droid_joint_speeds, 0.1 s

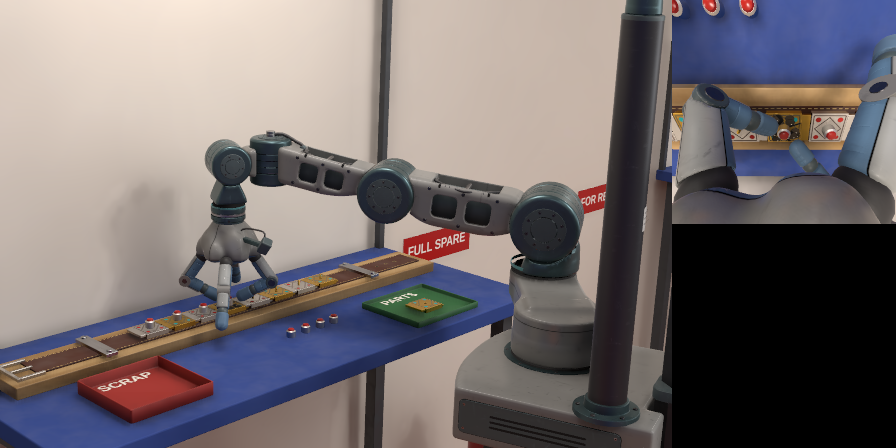R joints 64 -76 76 14 -33 90 18, 649 7 28, 0 0 -100, 88 47 0, 26, tips 0 -22 127, 124 0 137, 0 22 128, -124 0 138. Torso joints 555. Base. Camera -377 1567 703, 45 -85 -27, -88 -47 2

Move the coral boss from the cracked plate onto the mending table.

[-0.04, 0.05, 0.06, -0.06, 0.01, 0.00, -0.02, 0.84, 0.000, 0.000, 0.000, 0.000, 0.000, 0.000, 0.000, 0.000, 0.000, 0.000, 0.000, 0.000, 0.000, 0.000, 0.000, 0.00]
